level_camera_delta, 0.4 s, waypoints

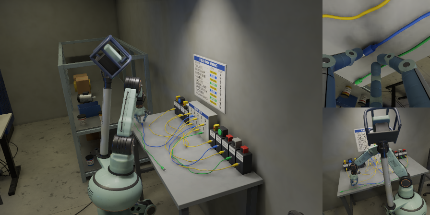R -232 897 1997, -7 97 24, -86 7 -51, 19, tips 0 -34 146, 9 5 147, -9 4 147. Base. Camera 937, -3 37 93, 100 7 0

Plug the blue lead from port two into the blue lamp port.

R501533501500501501499t500500500i500500500m500500500 B500499500
